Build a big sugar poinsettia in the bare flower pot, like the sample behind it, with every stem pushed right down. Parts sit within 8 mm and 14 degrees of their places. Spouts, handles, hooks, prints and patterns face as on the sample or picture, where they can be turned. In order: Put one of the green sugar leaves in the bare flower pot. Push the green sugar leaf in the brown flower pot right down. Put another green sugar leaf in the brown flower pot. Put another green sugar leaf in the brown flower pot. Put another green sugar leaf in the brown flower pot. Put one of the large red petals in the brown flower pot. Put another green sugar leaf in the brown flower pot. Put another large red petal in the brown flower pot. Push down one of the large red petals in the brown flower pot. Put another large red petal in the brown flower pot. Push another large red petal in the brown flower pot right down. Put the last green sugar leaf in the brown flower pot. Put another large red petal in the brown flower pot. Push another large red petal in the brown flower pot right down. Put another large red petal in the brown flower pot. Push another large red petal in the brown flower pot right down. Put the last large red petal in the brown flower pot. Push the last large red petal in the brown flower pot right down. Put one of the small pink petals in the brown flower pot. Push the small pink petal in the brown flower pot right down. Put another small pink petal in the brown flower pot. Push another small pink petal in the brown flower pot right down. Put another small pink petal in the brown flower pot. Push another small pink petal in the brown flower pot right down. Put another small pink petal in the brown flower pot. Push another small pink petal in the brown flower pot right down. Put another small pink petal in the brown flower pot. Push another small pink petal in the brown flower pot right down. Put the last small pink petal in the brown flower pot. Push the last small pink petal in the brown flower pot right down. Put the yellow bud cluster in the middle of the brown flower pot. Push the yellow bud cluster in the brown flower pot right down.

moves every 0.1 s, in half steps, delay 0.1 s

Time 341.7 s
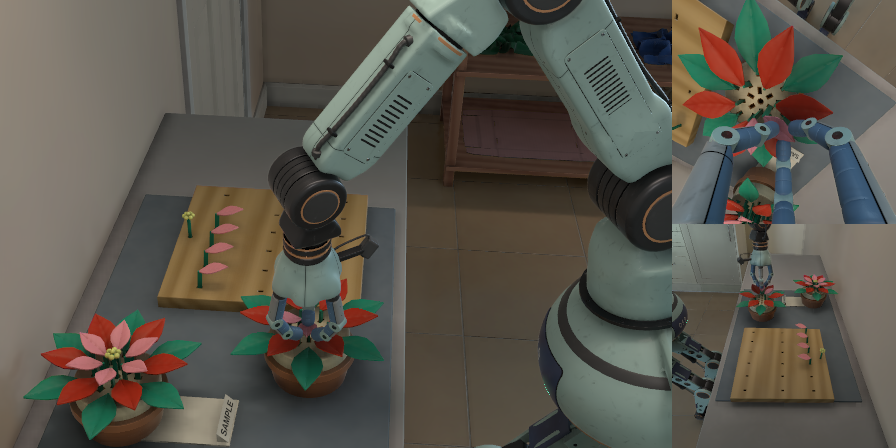C536 R496709482501599513497513401016t500485645i514507645m486507645e556587492

Rt500490502i507505501m493505501
R499498502496500501500t500490501i505503500m495503500
R499494502494502500500t500494500
R501492498494502500500t500500499
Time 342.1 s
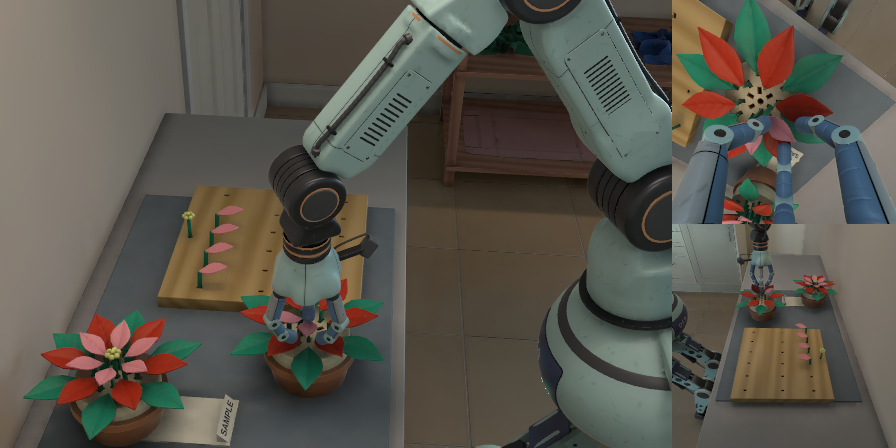C536 R496709482501599511497511401033t500474647i520512647m480512647e556587492

R500492494
hold
Rt500501500
hold
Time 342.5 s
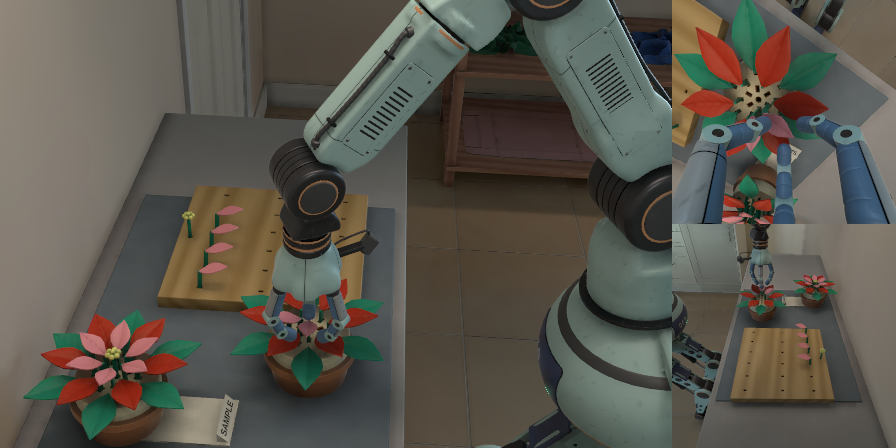C536 R496708481501600509496509401033t500476647i521512646m479512646e557586493

hold
Rt500505500i496498500m504498500
R500502500
Ri496498500m504498500
Rt500505498i494496497m506496497
Rt500501500i500499500m500499500
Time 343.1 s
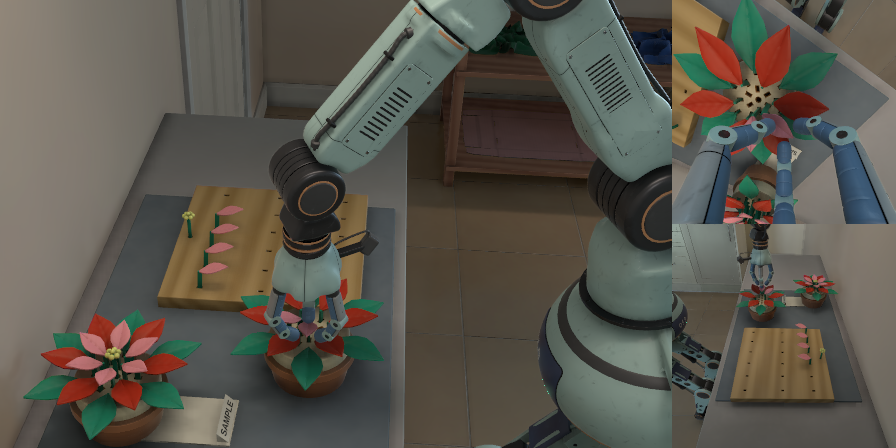C536 R496708481501600509496509401024t500480646i517510646m483510646e557586493

Rt500505498i494496497m506496497
Rt500508496i490494495m510494495
R500500500499498502500t500498501i501501501m498501501
R500500500497498501500m495503503
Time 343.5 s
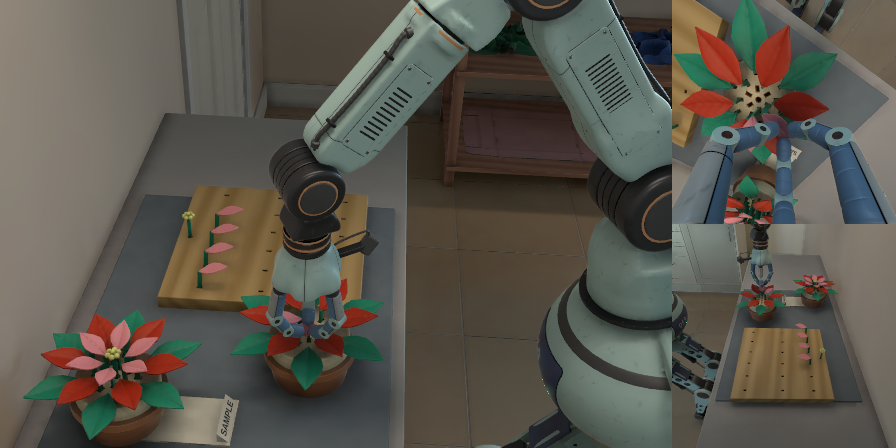C536 R496708481501600509496509401008t500487643i510505643m490505643e557586493

Rt500494503i508505504m492505504
Ri504503502m497502502
Ri501501501
hold
R499502502
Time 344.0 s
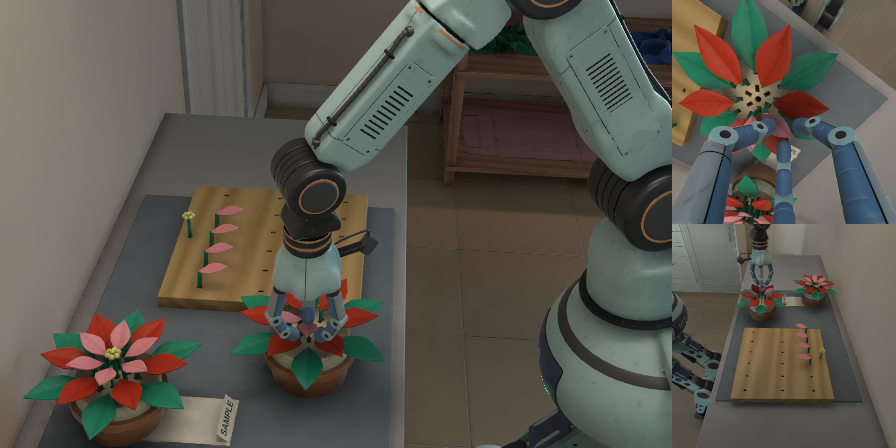C536 R496708481500600508497508400023t500481647i517510647m483510647e557586493

R500504506498500499500
R501506509496500501500
R500508511
R500506511
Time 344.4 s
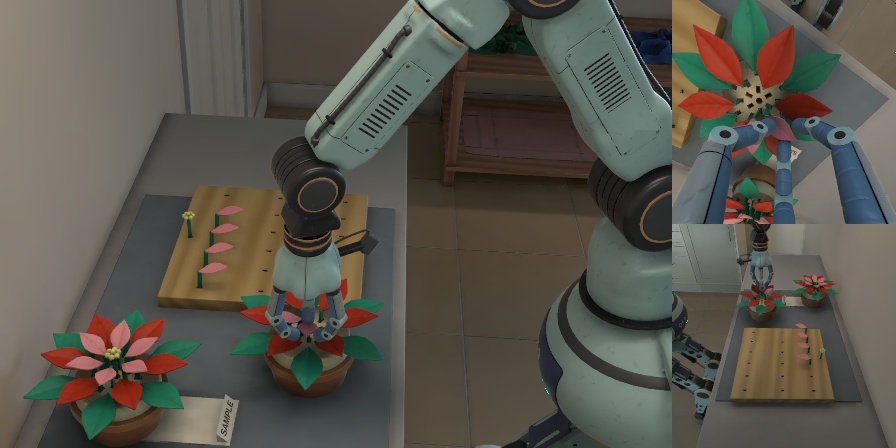C536 R496709482500600506497506400023t500481647i517510647m483510647e557586494

R502504507
R501504504
R501506504496500501500
R500506506493500502500
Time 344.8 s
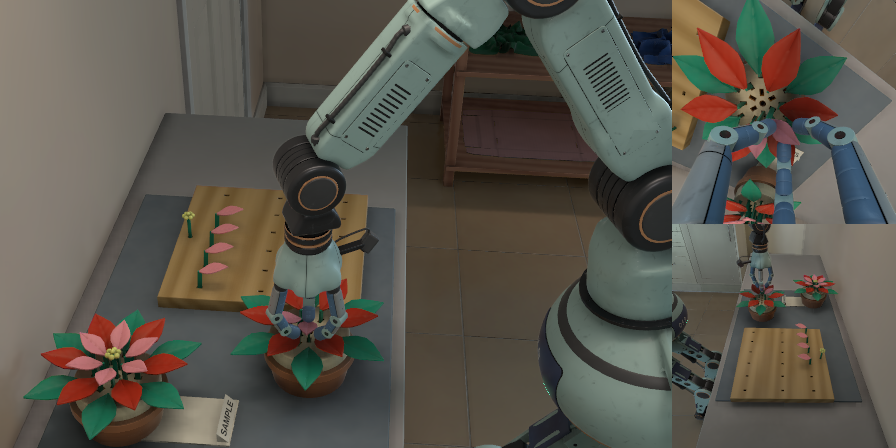C536 R496709484500600506497506400023t500481646i517510647m483510647e556586494

R501508504i500499499m501500499
R501510503496500499500t500499501
R501508503492500497500t500499501i499499499m501499499
R499508504490500498500
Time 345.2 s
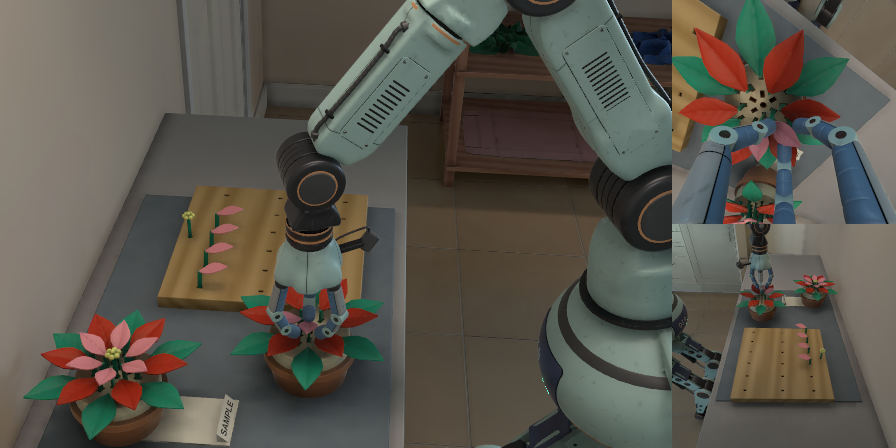C536 R497710485500600502497502400023t500481646i517510647m483510647e556586495

hold
R500510500498500499500
R500512494507500498500t500498501
R500514489511500498500
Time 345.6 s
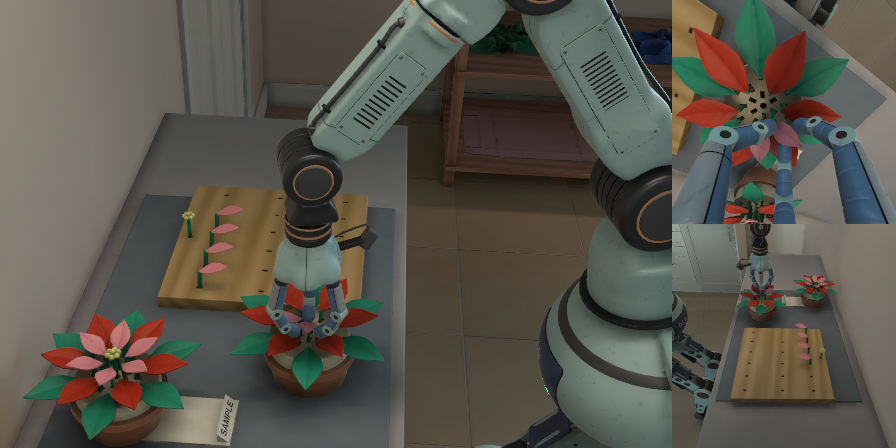C536 R497710485500600500497500400023t500482646i517510647m483510647e556586496

R499514491t500498502i498498500m502499500
R501514498500500500500t500498502
R501514504491500501500t500501500i496498498m504498498
R502514507485500501500t500504498i492496496m508496496
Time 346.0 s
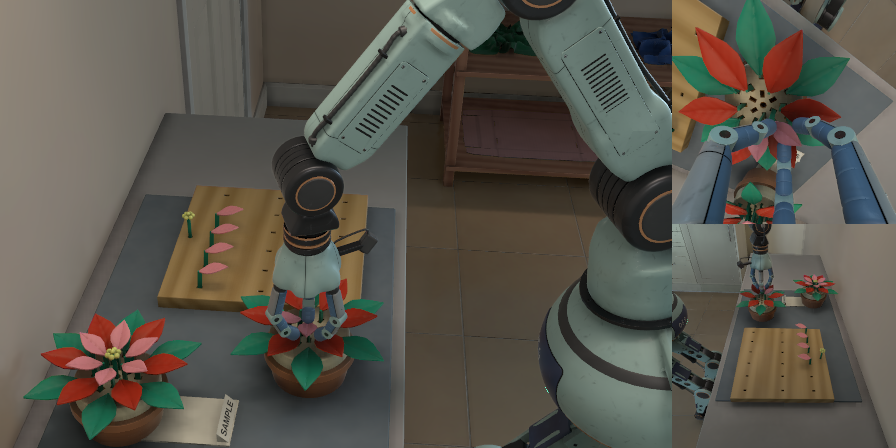C536 R496710484500600505497505400023t500482646i517510647m483510647e555587495

R501514504492500499500t500503499i494497497m506496497
R501514498i493496497m506496497
R499512496500500500500t500505498i490494495m510494495
Rt500507498i489493494m511493494
